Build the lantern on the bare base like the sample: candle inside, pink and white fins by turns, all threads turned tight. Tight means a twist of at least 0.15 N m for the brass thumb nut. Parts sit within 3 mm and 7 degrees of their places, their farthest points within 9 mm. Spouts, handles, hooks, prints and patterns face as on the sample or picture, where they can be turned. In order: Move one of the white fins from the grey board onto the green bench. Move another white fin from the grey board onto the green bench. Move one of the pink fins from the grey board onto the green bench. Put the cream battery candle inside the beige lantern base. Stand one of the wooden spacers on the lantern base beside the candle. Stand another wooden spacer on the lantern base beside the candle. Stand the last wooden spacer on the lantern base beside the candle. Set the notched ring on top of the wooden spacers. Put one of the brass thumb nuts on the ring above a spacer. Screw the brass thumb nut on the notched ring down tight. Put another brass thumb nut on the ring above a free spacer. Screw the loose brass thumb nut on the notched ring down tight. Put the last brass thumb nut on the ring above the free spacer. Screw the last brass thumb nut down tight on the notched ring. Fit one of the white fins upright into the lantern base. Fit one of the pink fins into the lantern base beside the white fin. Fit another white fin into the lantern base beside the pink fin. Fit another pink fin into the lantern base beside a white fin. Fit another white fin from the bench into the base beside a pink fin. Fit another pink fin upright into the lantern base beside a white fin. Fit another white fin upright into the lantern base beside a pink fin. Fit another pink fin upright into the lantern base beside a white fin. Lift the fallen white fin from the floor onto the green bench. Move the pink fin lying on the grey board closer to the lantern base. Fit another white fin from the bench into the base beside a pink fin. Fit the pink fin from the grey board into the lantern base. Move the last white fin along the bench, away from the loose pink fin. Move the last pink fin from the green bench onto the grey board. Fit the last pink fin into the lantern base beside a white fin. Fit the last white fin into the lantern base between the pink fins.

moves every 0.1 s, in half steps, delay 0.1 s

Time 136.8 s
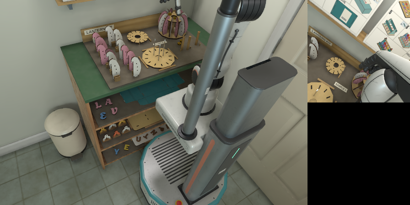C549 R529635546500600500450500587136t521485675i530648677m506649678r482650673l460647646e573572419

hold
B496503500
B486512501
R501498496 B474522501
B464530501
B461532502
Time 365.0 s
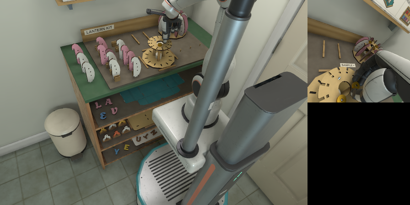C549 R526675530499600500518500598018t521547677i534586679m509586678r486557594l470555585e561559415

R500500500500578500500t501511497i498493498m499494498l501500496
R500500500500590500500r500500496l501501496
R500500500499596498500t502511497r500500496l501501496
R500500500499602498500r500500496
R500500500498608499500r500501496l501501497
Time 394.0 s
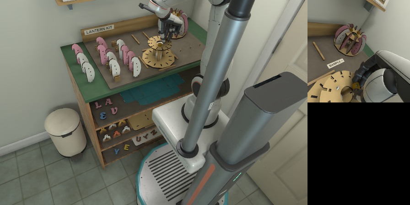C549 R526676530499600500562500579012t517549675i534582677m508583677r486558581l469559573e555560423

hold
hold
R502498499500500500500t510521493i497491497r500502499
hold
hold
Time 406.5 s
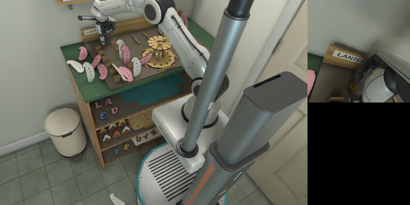C549 R430699553500600500491500600038t522535677i534595678m509595678r486556593l470555584e511597456

Rt500502499i500497499m500497499r500501500
Rt500499500i500499500m500499500r500501501
Rt500499500i500499500m500499500
R502502501t500508499i500496499m500496499r499500499l501500499
R499506502t500502500i500499500m500499500r499500500l501500500
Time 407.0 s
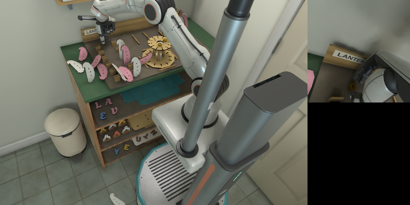C549 R430699553500600500491500600031t522539676i534592678m509592678r486557594l470555584e511597456

R498508501t500502500i500498500m500498500
R498508501i500502501m500502501r500500501l500500501
R500508500
R502508499m500501500
R504508499
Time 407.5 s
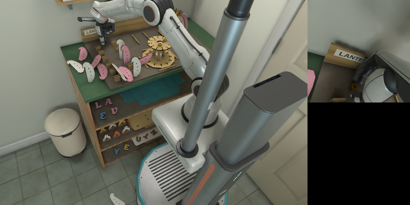C549 R429702554500600500491500600027t521542676i534590678m509591678r486557594l470555585e510599457

R502508499
R502510499
R502510499
R504508499
R502498499
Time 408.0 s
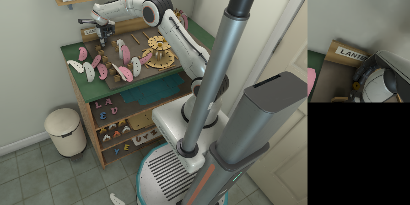C549 R429704554500600500491500600027t521542676i533590678m509591678r486557594l470555585e509600457

hold
hold
R504498499
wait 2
Rt500502500i500496500m500497500
Rt500504500i500494500m500495500
hold
Rt500504501i500494500m500495500
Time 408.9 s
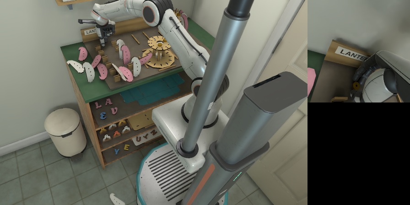C549 R429704554500600500491500600021t522545676i534587678m509587678r486557594l470555585e509600457

Rt500499500i500497500m500495500
Ri500499499m500495500
Rt500503499i500497499m500499499
Rt500510498i499495499m500499499r500500498l501500498
Rt501513498i499494499m500499499r500500496l501501496
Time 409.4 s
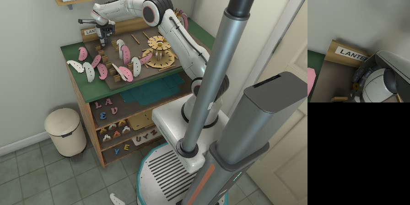C549 R429704554500600500491500600018t522544677i534584678m509583678r486557594l470555585e509600457

Rt501510498i499495499r500500496
R502498501t501510497i499494498m500496498r500500496l501501496
R502492501t501511497r500500496l501501496
R502484501i499493498r500500496
R502472499m499496498r500501496l500501497
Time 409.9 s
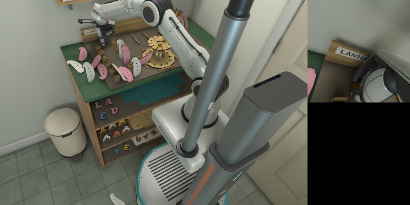C549 R429703554500600500491500600015t521547677i534584679m509583678r486557588l470557578e510599457

R502468499t501512497r500501496l500501497
R502478499r500501496l500501497
Rr500501496l500501497
hold
Ri498492497m500495498r499502498l500501498
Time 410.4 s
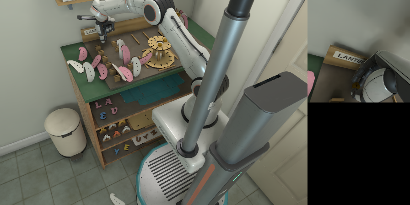C549 R429699554500600500491500600014t521548676i534583679m508583677r486558582l469559574e510598456

R504494499t501512497r499502498
R514488495
R527480491500496500500r500502499
R550468484500492500500
R570456479500490500500
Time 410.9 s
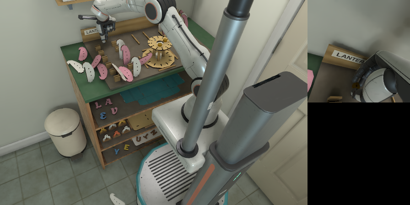C549 R433696552500600500489500599014t522548677i534583678m508583677r486561580l469559572e515592454

R588450474500488500500
R599450470498486499500
R605452470498486499500
R605454472498488499500
R607456472498486499500
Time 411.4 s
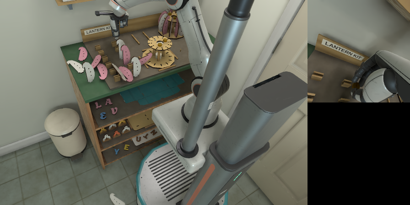C549 R457684545499600501477499597014t522548677i534583678m508583677r486561580l469559572e534572443

R605456472496486499500
R605458470496486499500
R605458470498486499500
R605458470499486498500
R607460471499486498500
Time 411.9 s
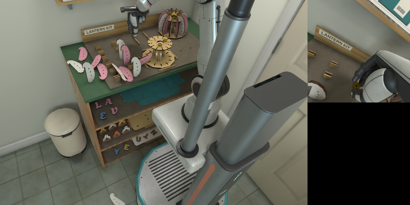C549 R485673538499600501464499593014t522548677i534583678m508583677r486561580l469559572e553562428

R605464470496486499500
R596472472496486499500
R578490479498486499500
R554508485499488498500
R529522493
